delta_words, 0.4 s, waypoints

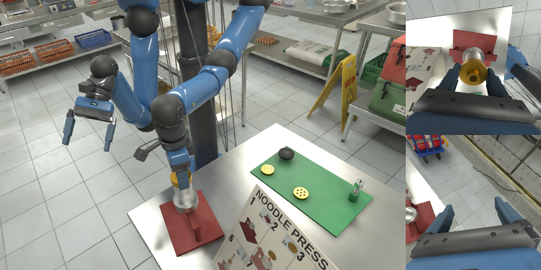R -356 444 535, -20 62 -76, -93 -35 -4, 94. L -111 551 495, 0 100 0, -34 0 94, 59. Base. Camera 780, -6 63 77, 100 9 0

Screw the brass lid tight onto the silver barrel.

R right 0 L up 1 cw 44 close 10 B500500500
